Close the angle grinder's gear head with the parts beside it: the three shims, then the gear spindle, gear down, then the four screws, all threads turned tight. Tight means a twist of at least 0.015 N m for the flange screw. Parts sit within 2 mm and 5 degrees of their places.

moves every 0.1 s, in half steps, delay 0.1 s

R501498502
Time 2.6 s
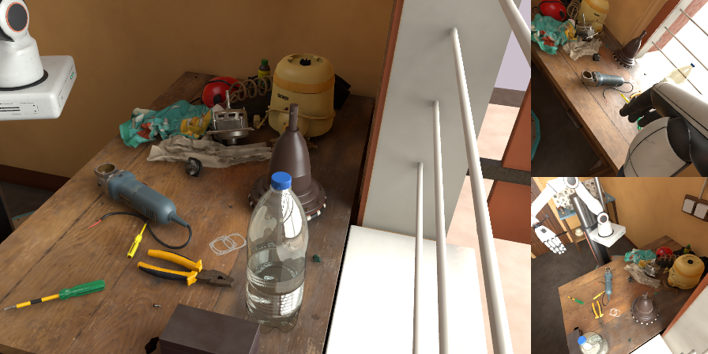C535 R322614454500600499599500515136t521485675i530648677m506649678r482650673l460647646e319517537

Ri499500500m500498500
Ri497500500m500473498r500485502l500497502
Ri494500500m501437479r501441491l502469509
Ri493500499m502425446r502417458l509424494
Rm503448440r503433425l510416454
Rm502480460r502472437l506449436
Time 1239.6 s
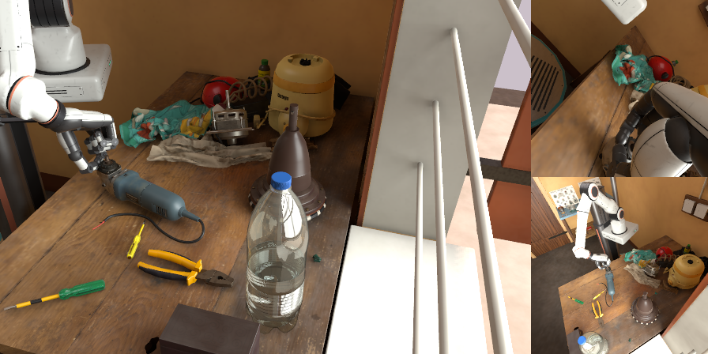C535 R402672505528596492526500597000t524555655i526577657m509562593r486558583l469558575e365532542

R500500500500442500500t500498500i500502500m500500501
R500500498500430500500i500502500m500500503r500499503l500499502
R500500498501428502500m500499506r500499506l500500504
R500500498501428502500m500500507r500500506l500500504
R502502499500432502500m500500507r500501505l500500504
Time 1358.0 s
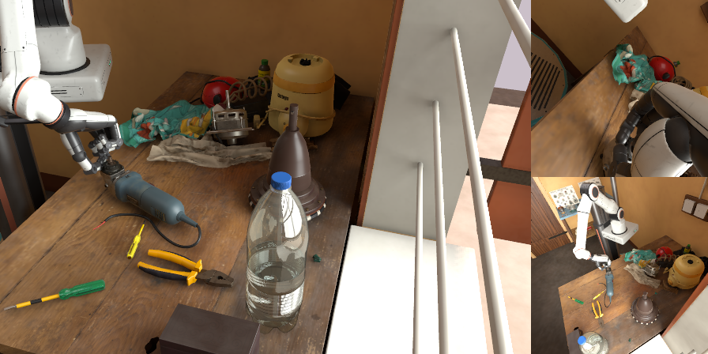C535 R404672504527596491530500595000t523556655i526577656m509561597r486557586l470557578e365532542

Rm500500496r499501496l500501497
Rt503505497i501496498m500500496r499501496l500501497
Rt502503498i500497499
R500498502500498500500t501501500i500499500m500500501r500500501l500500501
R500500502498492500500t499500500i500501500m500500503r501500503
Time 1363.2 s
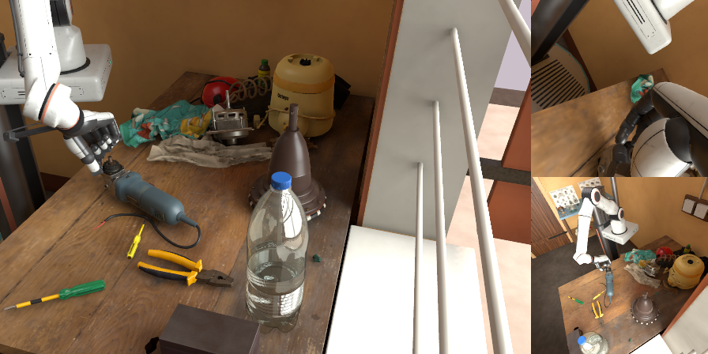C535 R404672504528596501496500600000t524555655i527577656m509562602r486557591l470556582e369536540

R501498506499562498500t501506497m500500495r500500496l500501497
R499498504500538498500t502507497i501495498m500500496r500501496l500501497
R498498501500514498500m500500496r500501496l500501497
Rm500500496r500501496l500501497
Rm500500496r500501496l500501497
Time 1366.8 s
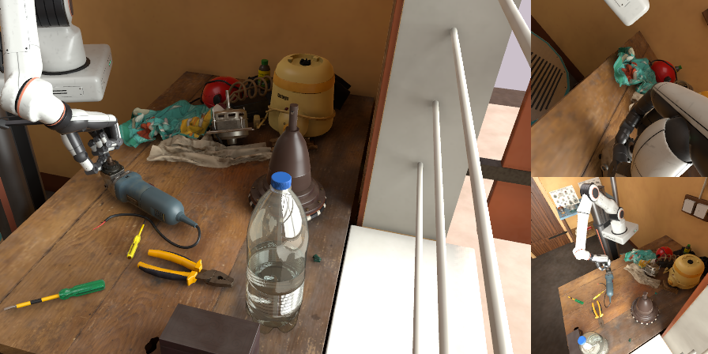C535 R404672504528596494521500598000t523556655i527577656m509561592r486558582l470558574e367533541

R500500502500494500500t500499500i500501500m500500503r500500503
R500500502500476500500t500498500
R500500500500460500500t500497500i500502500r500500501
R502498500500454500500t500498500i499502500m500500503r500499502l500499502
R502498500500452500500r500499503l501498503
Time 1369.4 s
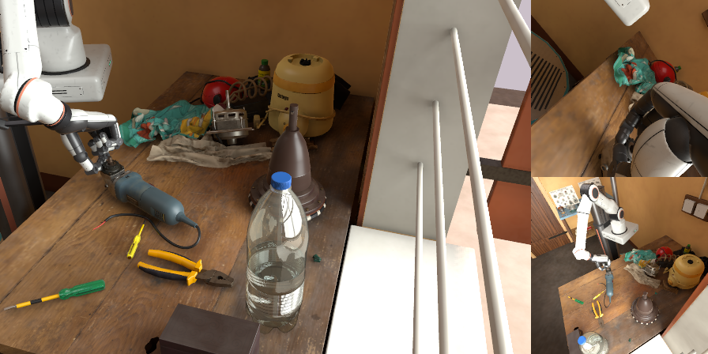C535 R404672504529596494520500598000t524556655i527577656m509561592r486558582l470558575e366534541

R500500502500494500500t500499500i500501500m500500503r500500503
R500500502500476500500t500498500i500502500
R500500502500460500500t500497500i500502500r500500501
R502500500500452500500t500498500i499502500m500500503r500499503l500499502
R500500500500450502500m500500506r500498504
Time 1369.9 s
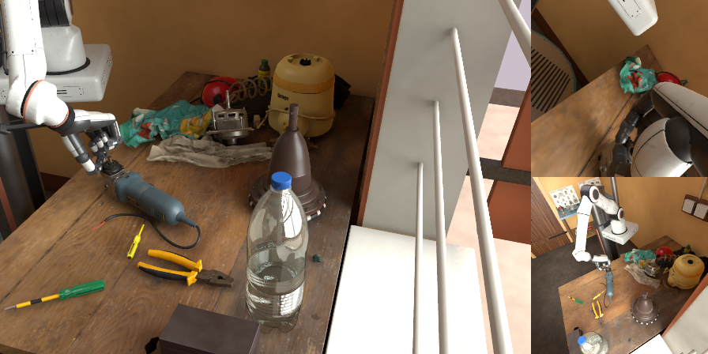C535 R404672504530595501499500600000t524553655i527579656m509561595r486558585l469558576e370536539

R500500500500450502500m500500503r500498504l500499502
R502498500500454502500t501500500m500500503r500500503l500500502
R502500500500472502500m500500503r500500503l500500502
Rm499502505l500500502
Rm499500503r499500502l500500502
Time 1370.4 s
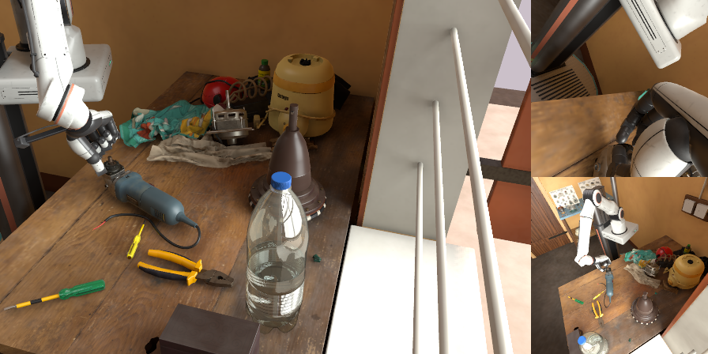C535 R404672504527596511463500593000t524553655i526580657m509561601r487556591l469557580e376539538

R500498502500500500500m500500503r499501502l500500502
Rm500500502l501500502
Rt500503500i500497500l501498503
Rt500505500i500495500r500500501
R500500502500506500500t500505500
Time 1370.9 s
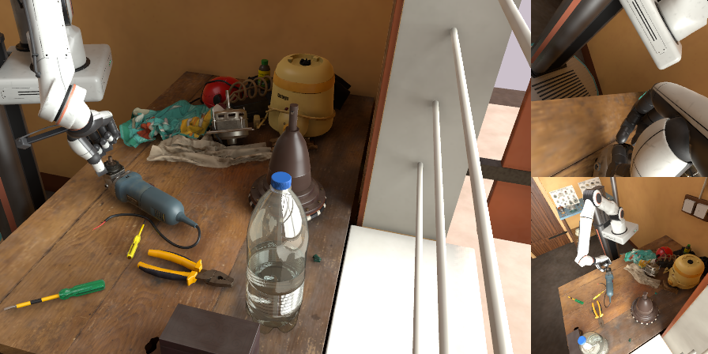C535 R404672505527596511463500593000t524555655i526579657m509561605r486557593l470556584e376539538

R499500504500522500500t500500499i500499500
R499500504500540500500t501503497i501496497m500500499r500501498l501501499
R501500504500548500500t501507496i501492496m500500496r500500496l501501496
R499498504498550500500t502510495i502490495m500500495r500500496
R499498504498550500500m500500495r500500496l501501496
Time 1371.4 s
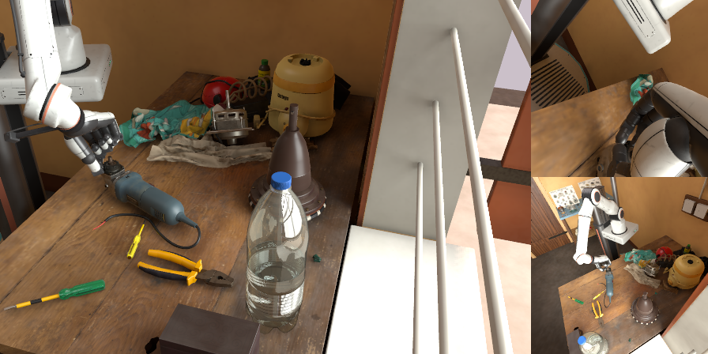C535 R404672504528596502493500600000t524556655i526577656m509562602r486557591l470556582e370536539

R501498504500548498500t502511495m500500495r500500496l501501497
R500498502500528498500m500500496r500501496l501501497
Rm500500496r500501496l500501497
Rm500500496r500501496l500501497
Rt503511494m500500496r500501496l500501497
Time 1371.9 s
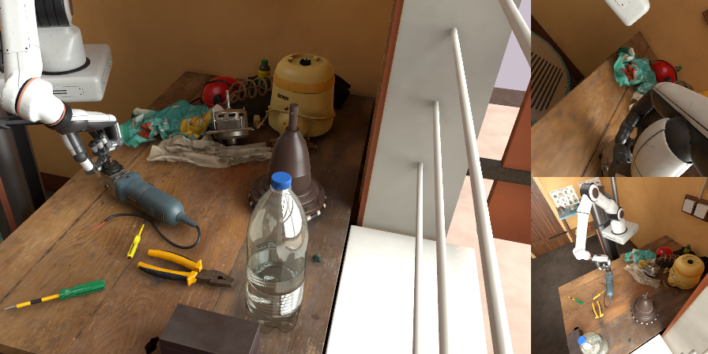C535 R404672504528596494520500598000t523556655i527577657m509562595r486557585l470558576e367533541

Rm500501496r500501496l500501497
Rt502508496i501493497m500501498r500501498
Rt501503499i500498499m500500501r500500501l500500501
Rt500499500i500501500m500499503r500499502
Rt500498500i500502500
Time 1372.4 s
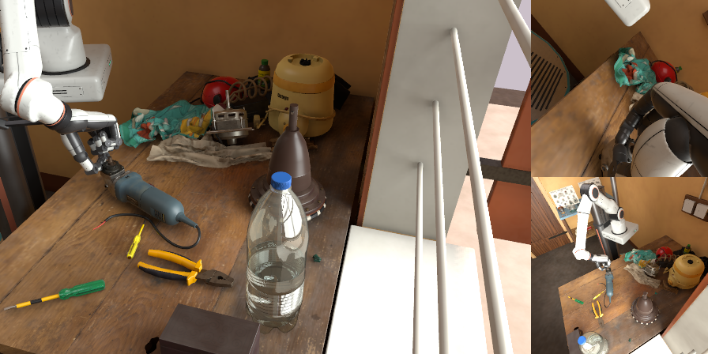C535 R404672504528596494520500598000t523556655i527577657m509562592r486558583l469559574e367533541

Rt500497500i500503500m500500501r500500501
Rt500496500i500503500m500500501r500500501l501499501
Rt500498500m500500502r500500502l500499502
Rt501499500m500500506r499501505l500500503
Ri499501500m500500508r499500505l500500504
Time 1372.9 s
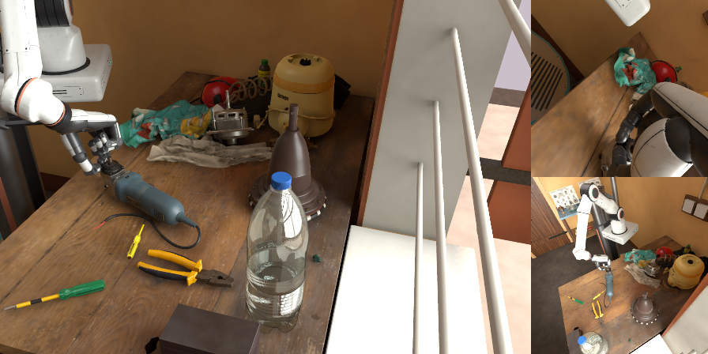C535 R404672504528596494520500598000t523552655i527580657m509561596r486558586l469558577e367533541

Rm500500508r500501505l500500504
R501496502m500500503r500500503l501497505
R501494502m500501503r500500503l501498504
R500492502l501499503
R500494502r500499502
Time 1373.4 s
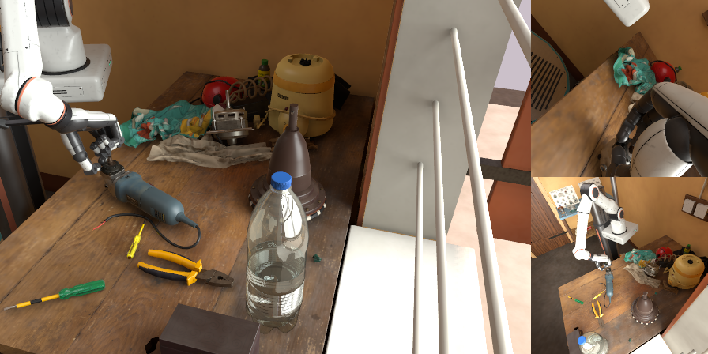C535 R404671504528596494520500598000t524552655i526581657m509562604r486558592l470556584e366533541

R500496502r500499502
Rm499500501
hold
R500498502500498500500
R497498503502488499500
R496498507506474499500
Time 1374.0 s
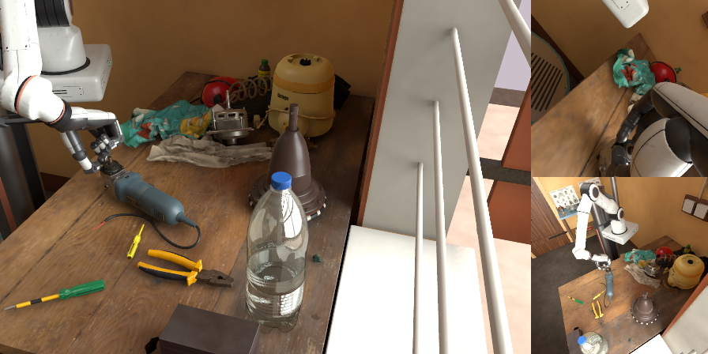C535 R404671504529596496516499599000t524552655i526581657m509562605r486557594l470556584e367533541

R496498509508462500500
R496500507510458500500
R497500505508466502500
R497502505506476501500
R499500506504488501500
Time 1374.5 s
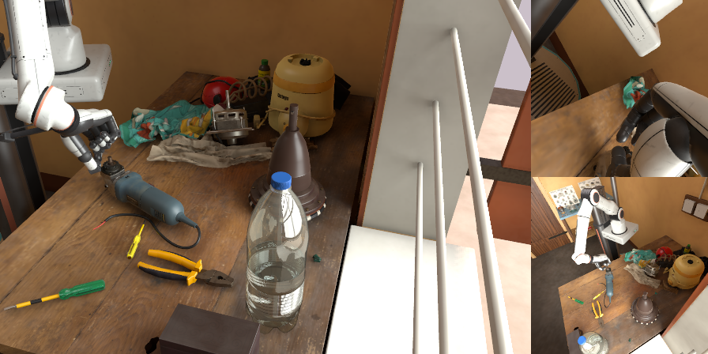C535 R403671507528595512484492598000t524552655i526581657m509562605r486557594l470556584e372539537

hold
Ri501500500
hold
Rm499500500
R500500500
R502502500
R501504502i499500500m501500500
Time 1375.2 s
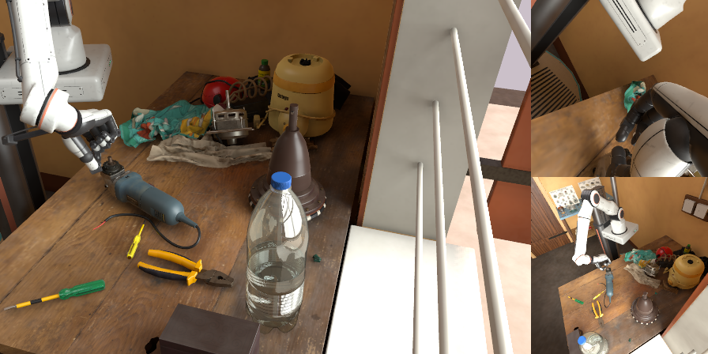C535 R403671507528595513483491598000t524552655i527582657m508562605r486557594l470556584e372540536

hold
R500502502
R500498502t500501500
R500498502
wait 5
R500500502
R500502502
R500502502500498500500
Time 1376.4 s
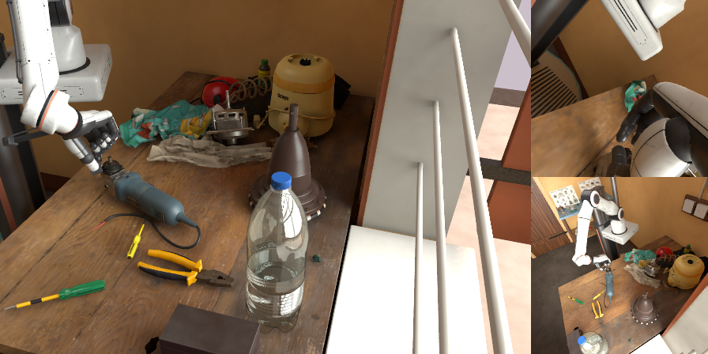C535 R403671507528595513483491598000t524553655i526582657m509562605r486557594l470556584e372540536

R500498502500500500500
Rt501499500
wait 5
R500500502
R500502502
R500504502
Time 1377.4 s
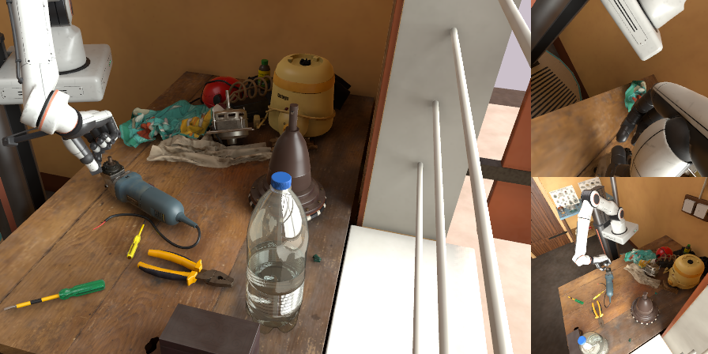C535 R403672507528595513483491598000t525552655i526582657m509562605r486557594l470556584e372540536

R500498502
hold
hold
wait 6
R500500502
hold
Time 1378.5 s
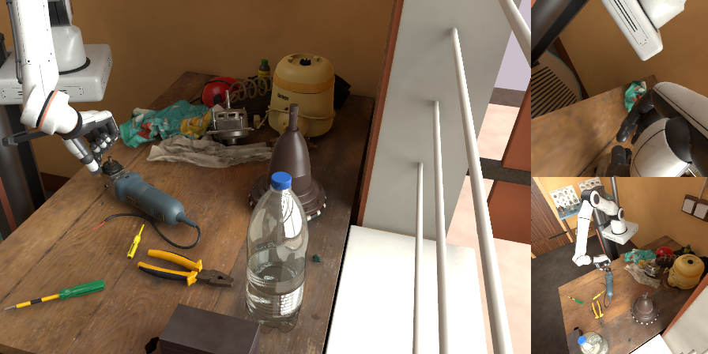C535 R403672507528595513483491598000t525552655i526582657m509562605r486557594l470556584e372540536

hold
R499474504498498501500t500499500i500501500
R495444511497498505500t500492501i499507500
R480424534492500515500t499487500i498512500
R466418558490500524500t499485502i498514500
R462422565487500528500
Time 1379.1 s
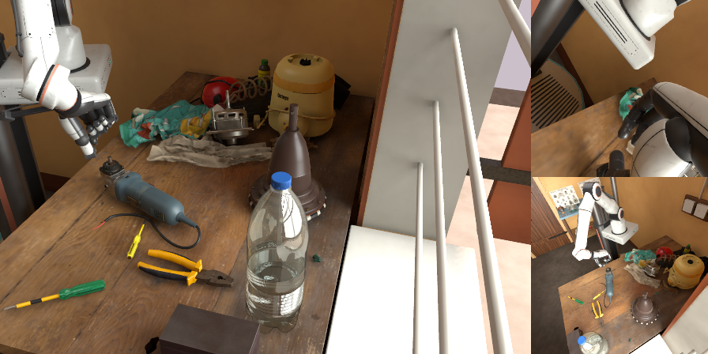C535 R398657514518598508484495599017t524539655i524594657m509562605r486557594l470556584e370528549

R463430563489500528500t500496500
R467444552493500523500t500500498
R476458540496500518500
R487478522499500512500
hold
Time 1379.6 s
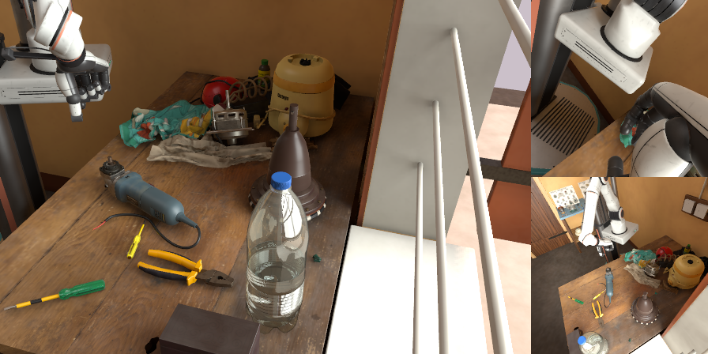C535 R390644525500600499484501599023t524536654i524598657m509562605r486557594l470556584e366517568

hold
hold
hold
hold
hold
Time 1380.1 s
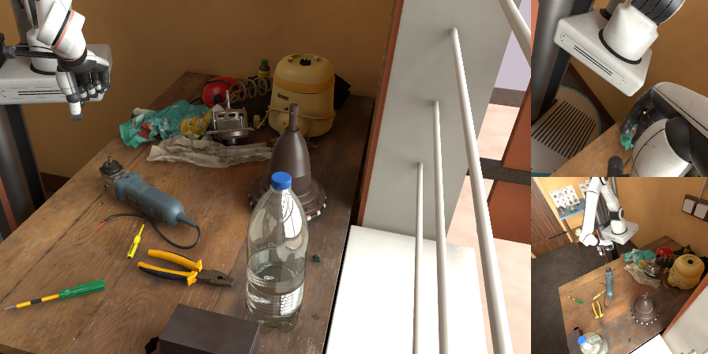C535 R390644525500600500484500599023t524536654i524598657m509562605r486557594l470556584e366517567

hold
hold
hold
hold
hold
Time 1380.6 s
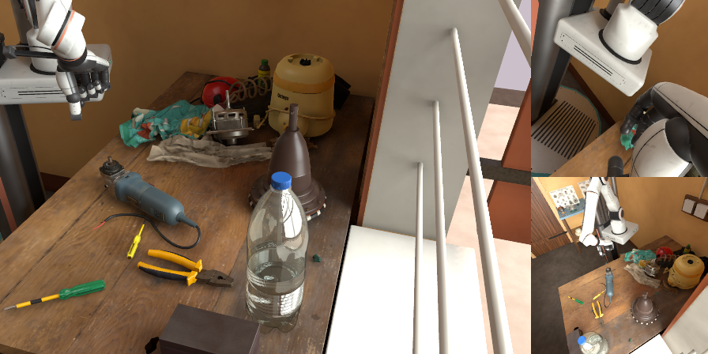C535 R390644525500600500484500599023t524536654i524598657m509562605r486557594l470556584e366517567

done
